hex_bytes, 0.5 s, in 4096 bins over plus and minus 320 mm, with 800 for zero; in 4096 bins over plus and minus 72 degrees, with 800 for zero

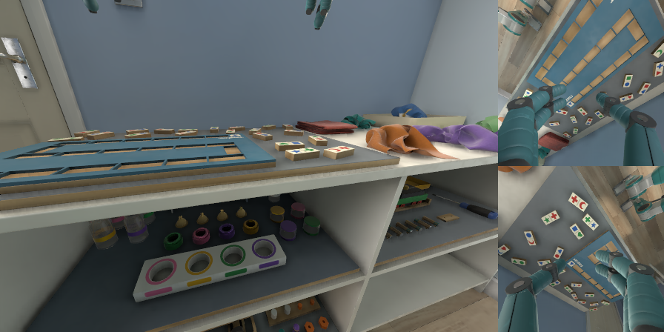R 123 -151 366, -18 98 7, -38 0 -92, 44, tips 0 -31 145, 12 30 147, -12 30 147. L -224 -152 316, 11 98 16, -82 -1 58, 44, tips 0 31 145, 12 -30 146, -12 -30 146. Base. Head -16 21. Camera 120, 0 35 94, 100 0 0

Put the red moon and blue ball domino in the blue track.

800800800800800800A72800800800800800800800800800800800800800800800A648008008008008008008008008008D5840784800800
